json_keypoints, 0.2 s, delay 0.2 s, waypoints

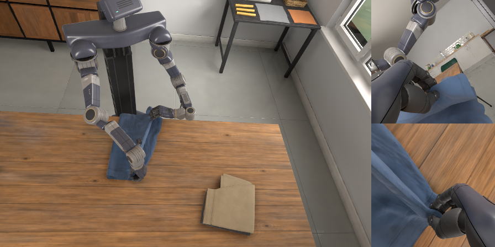R 615 -166 819, -28 -53 -80, 37 71 -61, 0, tips 14 46 121, 21 58 125, 3 57 125, -12 52 122, -28 53 109. L 309 74 841, -32 -68 -66, 28 59 -75, 0, tips 17 -48 121, 21 -60 126, 5 -55 125, -13 -51 121, -28 -52 109. Base. Camera 1160 -271 2044, -48 34 -81, 44 89 12
{"right": {"points": [649.4, -102.3, 914.6, 611.5, -173.5, 825.1, 618.9, -159.4, 813.0], "thumb": [14.2, 46.5, 120.7], "index": [21.5, 58.0, 125.5], "middle": [2.8, 57.0, 124.8], "ring": [-12.4, 51.6, 121.8], "little": [-27.7, 53.0, 109.1]}, "left": {"points": [347.2, 156.1, 920.0, 311.7, 79.9, 833.8, 306.1, 68.0, 848.9], "thumb": [16.9, -48.1, 120.9], "index": [21.1, -60.5, 126.4], "middle": [4.6, -55.1, 125.0], "ring": [-12.8, -50.8, 121.4], "little": [-27.7, -52.5, 109.4]}, "base": [0.0, 0.0, 0.000]}

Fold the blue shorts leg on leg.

{"right": {"points": [652.0, -98.0, 899.8, 614.2, -169.5, 810.6, 621.6, -155.4, 798.4], "thumb": [20.7, 77.8, 100.9], "index": [19.5, 33.1, 113.5], "middle": [4.4, 45.1, 119.1]}, "left": {"points": [354.7, 170.7, 898.5, 320.3, 96.0, 810.6, 314.7, 83.8, 825.4], "thumb": [21.3, -78.6, 101.1], "index": [19.5, -33.1, 113.7], "middle": [5.1, -43.9, 119.3], "ring": [-12.7, -50.7, 121.6], "little": [-27.7, -53.4, 109.4]}, "base": [0.3, 0.2, 0.000]}
